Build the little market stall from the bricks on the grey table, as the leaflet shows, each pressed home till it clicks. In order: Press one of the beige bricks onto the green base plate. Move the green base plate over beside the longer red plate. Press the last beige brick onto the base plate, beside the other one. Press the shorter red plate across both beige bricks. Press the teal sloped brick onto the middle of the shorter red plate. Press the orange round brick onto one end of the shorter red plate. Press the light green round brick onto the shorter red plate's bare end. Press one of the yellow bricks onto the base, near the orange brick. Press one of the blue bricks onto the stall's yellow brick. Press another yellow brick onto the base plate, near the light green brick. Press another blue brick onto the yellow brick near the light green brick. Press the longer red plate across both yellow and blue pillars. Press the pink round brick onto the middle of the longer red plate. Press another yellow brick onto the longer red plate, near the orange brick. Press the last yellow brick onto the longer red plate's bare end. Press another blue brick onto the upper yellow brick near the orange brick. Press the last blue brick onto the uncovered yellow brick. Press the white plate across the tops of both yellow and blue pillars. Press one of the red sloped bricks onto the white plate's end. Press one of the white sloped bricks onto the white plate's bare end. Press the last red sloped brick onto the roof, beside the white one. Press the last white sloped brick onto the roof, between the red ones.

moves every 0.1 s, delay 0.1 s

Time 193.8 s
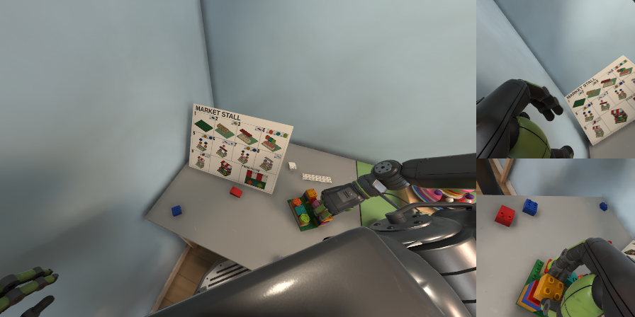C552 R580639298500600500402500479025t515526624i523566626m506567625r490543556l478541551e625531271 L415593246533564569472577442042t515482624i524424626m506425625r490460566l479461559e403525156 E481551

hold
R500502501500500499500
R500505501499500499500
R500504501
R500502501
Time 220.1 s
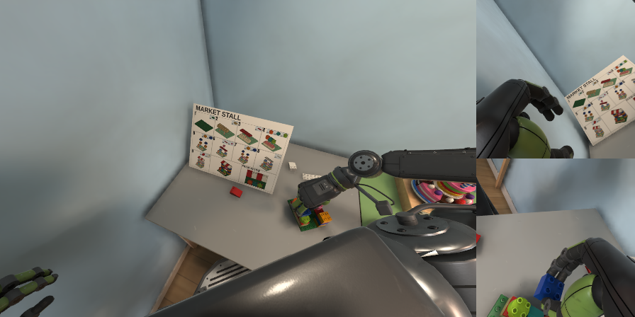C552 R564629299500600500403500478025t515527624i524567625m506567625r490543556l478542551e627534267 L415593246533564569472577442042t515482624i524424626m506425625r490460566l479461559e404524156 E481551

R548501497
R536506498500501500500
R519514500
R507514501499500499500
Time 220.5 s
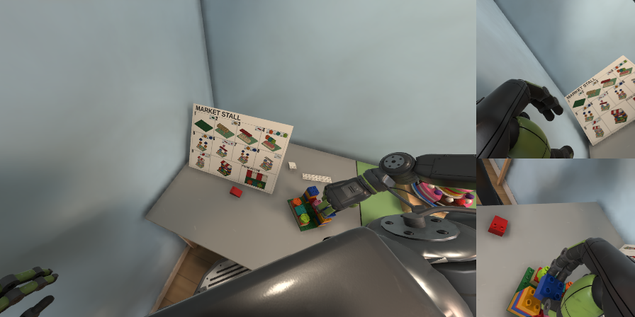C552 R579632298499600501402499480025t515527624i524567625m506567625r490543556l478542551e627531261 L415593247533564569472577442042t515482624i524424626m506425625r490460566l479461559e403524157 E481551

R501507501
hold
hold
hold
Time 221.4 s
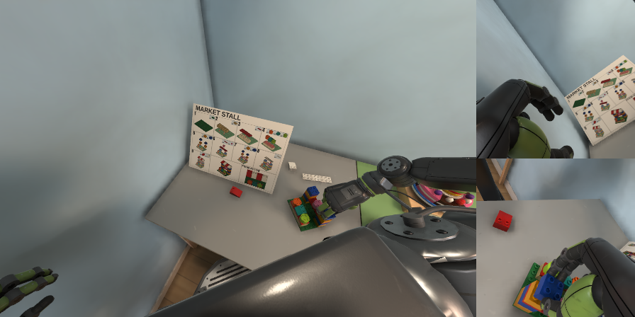C552 R580634298500600500402500480025t515527624i524567625m506567625r490543556l478542551e627532263 L415593247533564569472577442042t515482624i524424626m506425625r490460566l479461559e404524156 E481551

hold
R500502501498498500500
R501503501497497499500
R501504501497498499500
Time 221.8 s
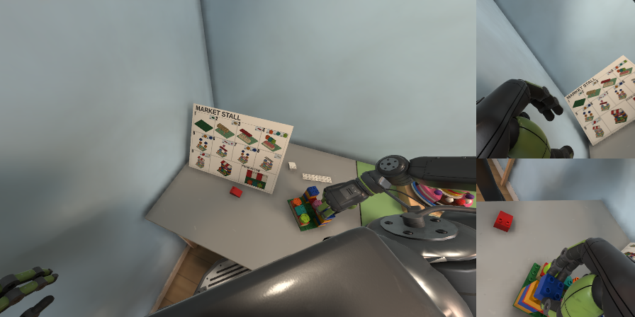C552 R580635298500600498402500478025t515527624i524567625m506567625r490543556l478542551e627533263 L415593247533564569472577442042t515482624i524424626m506425625r490460566l479461559e404524156 E481551

R500503501
hold
hold
hold
hold
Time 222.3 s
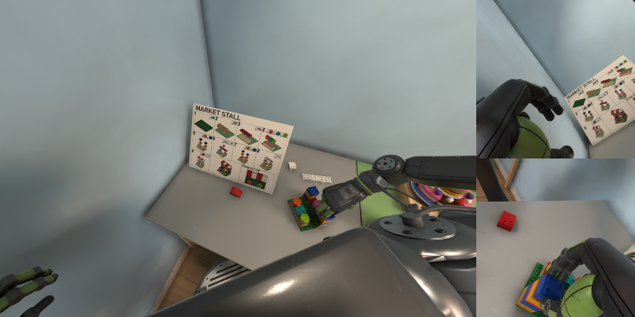C552 R580636298501600496403500477025t515527624i524567625m506567625r490543556l478542551e627534265 L415593247533564569472577442042t515482624i524424626m506425625r490460566l479461559e404524156 E481551

R500500501
R500502501
R499504501
R499506501
R500508501
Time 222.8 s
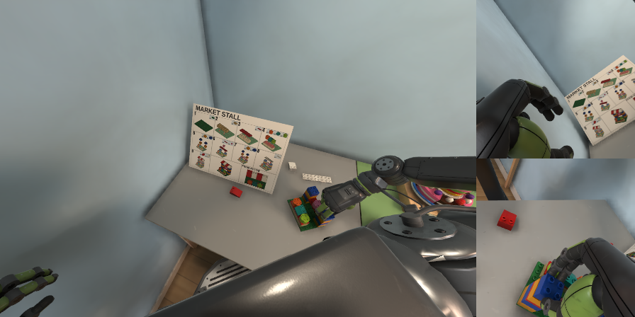C552 R580637298501600496403500477025t515527624i524567625m506567625r490543556l478542551e627535266 L415593247533564569472577442042t515482624i524424626m506425625r490460566l479461559e404524156 E481551

R500509500m499482493
R500508500
R501509501
R501508501
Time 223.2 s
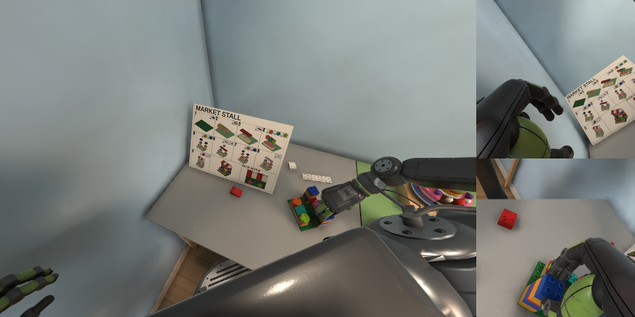C551 R580638298501600496403500477025t515527624i524567625m505567624r490543556l478542551e628536267 L415593247533564569472577442042t515482624i524424626m506425625r490460566l479461559e404525157 E481551

R500505501
R500502501
R500502501
R500502501
hold
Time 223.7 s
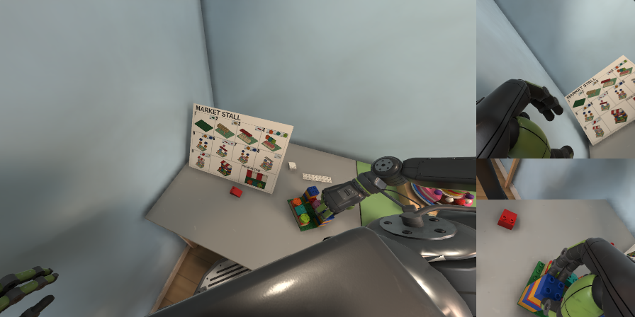C552 R580638298501600496403500477025t515527624i524567625m505567625r490543556l478542551e628536266 L415593247533564569472577442042t515482624i524424626m506425625r490460566l479461559e404524156 E481551

hold
R500501501t502519495i499490498m500490497
R500500501t501500500i500499500m500499500
Rt500498500i500502500m500502500
R500498501t500496500i500504500m500504500
R500488501t500492500i500508500m500508500r500499502l500499501
R500478501i500508500m500508500r500500504l500499504
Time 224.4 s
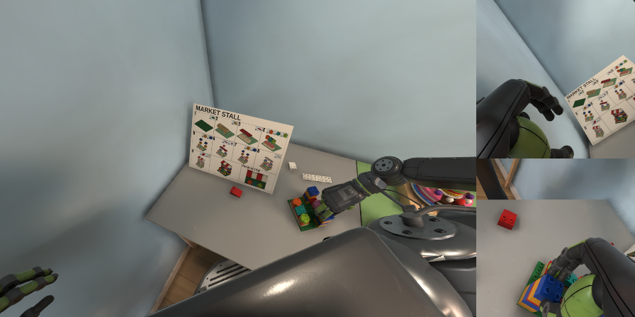C552 R580637298501600496403500477032t515523624i524570625m506570625r490543556l478542551e627534265 L415593247533564569472577442042t515482624i524424626m506425625r490460566l479461559e404524156 E481551

R499472500t500496500i500503500m501504500r500499504l500499503
R499471500r500497504l501499505
R499481501t500501500r500497504l501499504
Rm500499500r500499504l501499504
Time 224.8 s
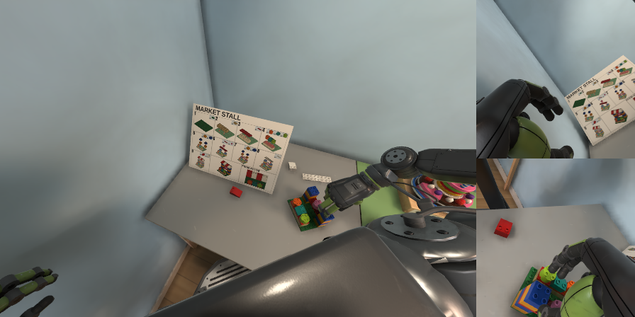C552 R580625298501600496403500477043t515518624i524575625m506576625r490541561l478540556e627528259 L415593247533564569472577442042t515482624i524424626m506425625r490460566l479461559e404524156 E481551

R500500501r500501503
Rr500500502
Rr500500502l500500501
hold
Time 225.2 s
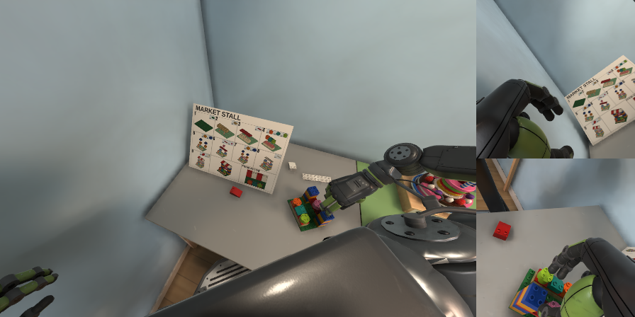C552 R580625298501600496403500477042t515518624i524575625m506575625r490540566l479539560e627528259 L415593247533564569472577442042t515482624i524424626m506425625r490460566l479461559e404524156 E481551

Rt500499500i500502500m500499500
Rt500493502i499509502m499491497
Rt500482501i496520501m499476479
Rt500475500i493525499m500470459
Rt500477497i494521496m500479459
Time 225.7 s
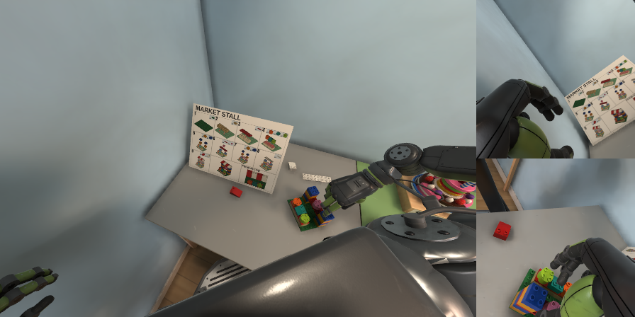C552 R580625298501600496403500477055t515502626i520594627m505551604r490540566l479539560e627528259 L415593247533564569472577442042t515482624i524424626m506425625r490460566l479461559e404524156 E481551

Ri498511497m501493471
Ri497504498m501499490
Ri498504499m500500495
Rt500499500m500500498
